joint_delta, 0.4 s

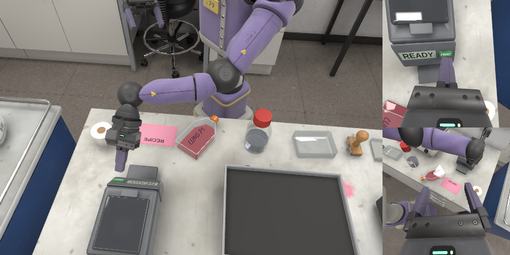R joints 29 53 -15 139 -89 62 -24, 289 -53 283, 28 85 -45, 96 -21 20, 68. L joints 58 12 -54 55 7 -75 -108, 539 159 99, 56 39 -73, 57 -82 0, 0. Torso joints 483. Camera 640 556 733, -39 -47 -79, -77 64 0

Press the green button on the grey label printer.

R501499499498500500499500 L530444497311497626490500
